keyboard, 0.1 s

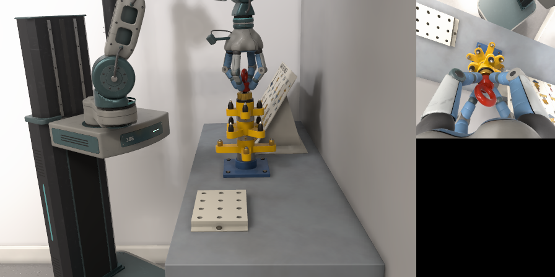R 98 212 1246, 0 100 -1, 49 0 87, 28, tips 0 -23 157, 23 0 157, 0 24 157, -23 0 157. Base. Camera 482, -1 29 96, 100 4 0

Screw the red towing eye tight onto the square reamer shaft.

> e11 x15
